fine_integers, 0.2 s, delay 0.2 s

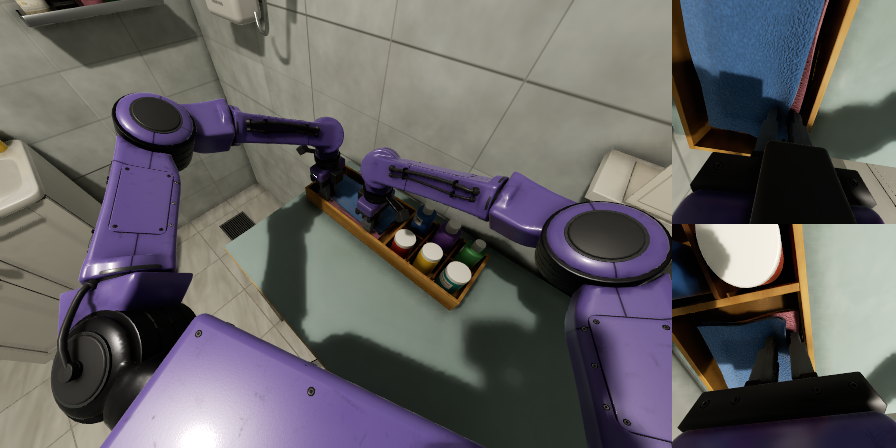R 518 82 852, 2 -1 -100, -92 39 -2, 20. L 584 239 851, 2 -1 -100, -92 39 -2, 20. Base. Head 22 54. Camera 118 28 1390, 54 22 -81, 38 -93 0
51813,8178,85211,-17334,26065,-335,2024,58375,23883,85148,-17340,26058,-345,2029,0,0,0,3856,9421

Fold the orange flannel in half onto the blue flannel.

51845,8187,85232,-17336,26062,-275,2025,58480,23790,85249,-17349,26070,-300,2030,2,0,3,3851,9420
